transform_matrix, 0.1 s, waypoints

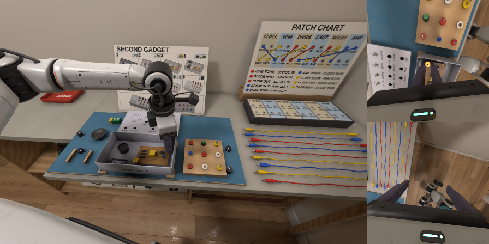R 300 -386 254, 0 0 -100, -94 -33 0, 128. L 415 167 45, 0 0 -100, -84 -54 0, 16. Base. Camera 148 25 457, 68 21 -70, 30 -95 0
right matrix: 0.327 -0.945 0.000 0.300 -0.945 -0.327 0.001 -0.386 -0.001 0.000 -1.000 0.254; gripper: 0.128
left matrix: 0.541 -0.841 -0.001 0.415 -0.841 -0.541 0.003 0.167 -0.003 0.000 -1.000 0.045; gripper: 0.016
base: 0.000 0.000 0.000

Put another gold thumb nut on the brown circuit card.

right matrix: 0.329 -0.944 -0.006 0.301 -0.944 -0.329 0.002 -0.386 -0.004 0.004 -1.000 0.254
left matrix: 0.549 -0.836 -0.001 0.415 -0.836 -0.549 0.003 0.167 -0.003 0.000 -1.000 0.044; gripper: 0.030
